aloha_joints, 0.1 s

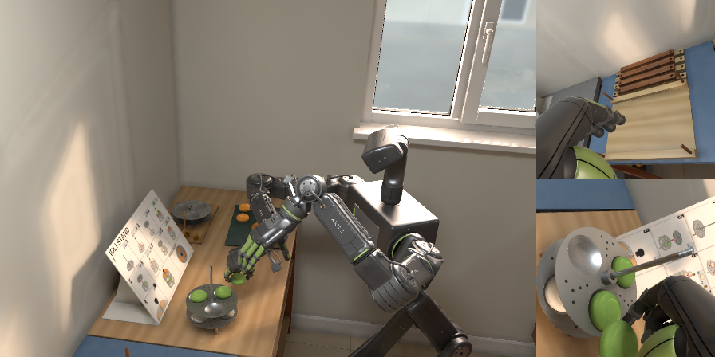R joints 89 26 -91 112 50 -105 78, 480 -111 129, -3 -34 -94, 100 -7 0, 31, tips 14 14 124, 15 76 125, 6 45 67, -10 42 58, -22 41 53. L joints 115 41 -69 91 81 -103 47, 502 204 422, 0 0 -100, -100 0 0, 96, tips 15 12 123, 21 -106 124, 4 -106 125, -13 -107 122, -28 -104 102. Torso joints 394. Base. Camera 869 1217 1194, -30 -84 -45, -94 33 3
[2.004, 0.721, -1.208, 1.591, 1.412, -1.794, 0.825, 1.00, 0.015, 0.012, 0.123, 0.021, -0.106, 0.124, 0.004, -0.106, 0.125, -0.013, -0.107, 0.122, -0.028, -0.104, 0.102, 1.547, 0.463, -1.586, 1.949, 0.867, -1.824, 1.354, 0.32, 0.014, 0.014, 0.124, 0.015, 0.076, 0.125, 0.006, 0.045, 0.067, -0.010, 0.042, 0.058, -0.022, 0.041, 0.053, 0.394, 0.000, 0.000, 0.000]

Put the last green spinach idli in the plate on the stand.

[2.002, 0.722, -1.208, 1.594, 1.412, -1.792, 0.826, 1.00, 0.015, 0.012, 0.123, 0.021, -0.106, 0.124, 0.004, -0.106, 0.125, -0.013, -0.107, 0.122, -0.028, -0.104, 0.102, 1.541, 0.292, -1.592, 1.759, 0.850, -1.773, 1.314, 0.17, 0.014, 0.021, 0.124, 0.015, 0.071, 0.125, 0.006, 0.045, 0.066, -0.010, 0.041, 0.059, -0.021, 0.041, 0.053, 0.395, 0.000, 0.000, 0.001]
